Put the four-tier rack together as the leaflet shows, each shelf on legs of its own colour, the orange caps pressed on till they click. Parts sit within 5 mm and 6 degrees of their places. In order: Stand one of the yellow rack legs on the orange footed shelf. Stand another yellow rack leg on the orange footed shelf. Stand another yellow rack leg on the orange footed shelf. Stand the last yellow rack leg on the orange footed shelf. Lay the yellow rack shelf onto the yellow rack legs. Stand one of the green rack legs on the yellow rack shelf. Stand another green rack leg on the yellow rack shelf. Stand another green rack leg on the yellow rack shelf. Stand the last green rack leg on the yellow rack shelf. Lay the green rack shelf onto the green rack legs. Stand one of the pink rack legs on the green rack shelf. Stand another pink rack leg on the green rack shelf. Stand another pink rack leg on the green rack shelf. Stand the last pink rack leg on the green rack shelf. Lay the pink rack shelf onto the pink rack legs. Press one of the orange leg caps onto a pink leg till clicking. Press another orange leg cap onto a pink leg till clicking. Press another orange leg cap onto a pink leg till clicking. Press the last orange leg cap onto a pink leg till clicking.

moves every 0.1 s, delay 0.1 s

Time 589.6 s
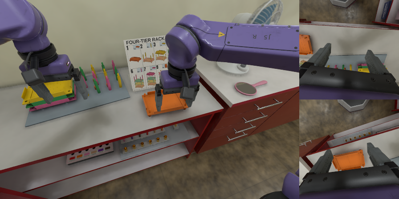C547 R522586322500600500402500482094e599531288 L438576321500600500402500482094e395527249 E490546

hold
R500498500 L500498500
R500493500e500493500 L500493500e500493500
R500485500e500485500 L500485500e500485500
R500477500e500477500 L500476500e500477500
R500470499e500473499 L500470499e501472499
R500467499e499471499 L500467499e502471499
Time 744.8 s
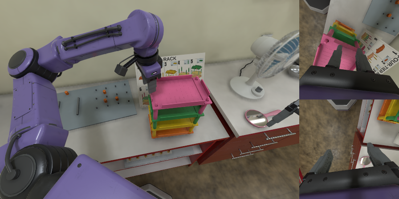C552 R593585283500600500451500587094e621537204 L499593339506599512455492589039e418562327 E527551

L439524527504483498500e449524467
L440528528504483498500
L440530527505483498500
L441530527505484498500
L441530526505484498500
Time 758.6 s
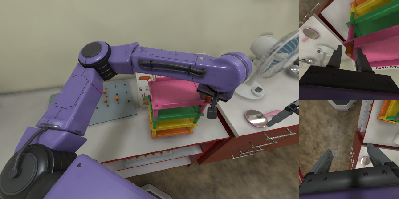C552 R593585283500600500451500587094e621537204 L558599331523588541413500550038e465559331 E527551

L500492500
L500482500
L498465501e499483495
L493454503500499500500e495478494
L476460511497495500500e480482498
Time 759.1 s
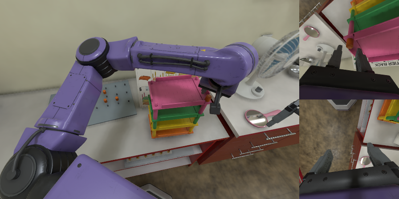C552 R593585283500600500451500587094e621537204 L558591331523588541413500550038e465556330 E527551

L459477521495492501500e464490503
L445494529493489501500e452499506
L439504532492488501500e447505505
L437509532492487501500e446509503
L438511532492487501500e447511500
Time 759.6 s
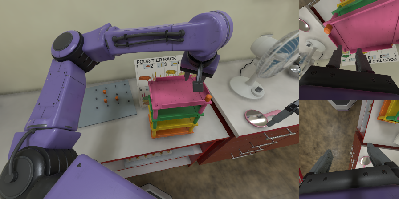C552 R593585283500600500451500587094e621537204 L540584341518592536408503539038e451552331 E527551

L438511531492487502500e449512497
L438511531492487502500e451512494
L438511531492487502500e453514492
L438513532492487502500
L440520530492488502500
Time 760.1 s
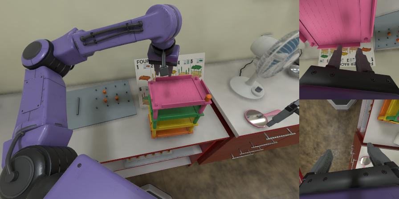C552 R593585283500600500451500587094e621537204 L516588353511595529403505522038e429558330 E527551

L444528528492489502500
L450538525493490501500e466523488
L455546522494491501500e472524489
L459552521495491501500e475525489
L460553520495492501500e477521488
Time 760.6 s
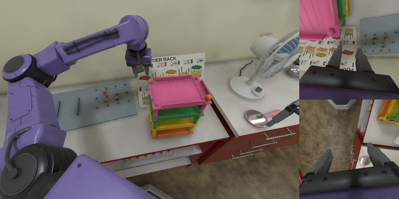C552 R593585283500600500451500587094e621537204 L491603365506598519400505505038e413566325 E527551

L461554520495492501500e479520488
L461553519495492501500e482518489
L461553519495492501500
L461553519496492501500
L461554519496492501500
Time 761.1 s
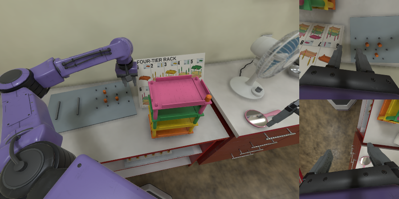C552 R593585283500600500451500587094e621537204 L475626374503599511400504492038e405574320 E527551

L461553519496492501500
L461553520495492501500
L461553520495492501500
L462552519496493501500e503513502
L465550518496493501500e504516501
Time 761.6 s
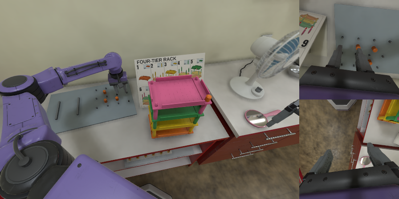C552 R593585283500600500451500587094e621537204 L458649382500600504402501481038e403579318 E527551

L472540514497494500500e505513503
L480528510498496500500
L489515506
L496506503500499500500
hold
